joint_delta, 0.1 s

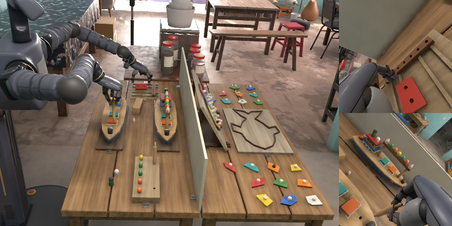R joints 109 45 -98 138 65 -80 87, 419 -100 211, 2 0 -100, 98 18 2, 1, tips 15 36 124, 16 59 125, 7 45 63, -11 43 56, -22 42 51. L joints 86 74 -105 93 55 -42 32, 568 489 49, 1 23 -97, -100 2 -1, 82, tips 15 2 124, 23 -95 126, 6 -95 125, -10 -40 66, -22 -39 60. Torso joints 654. Camera 467 -1463 914, 13 87 -48, 99 -11 6

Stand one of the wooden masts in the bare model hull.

R477462488507464489548499t502518493i503482493m500500500r500500500l501500500 L501500500501499498501499t500500500i500500500m500500500r500500500l500500500
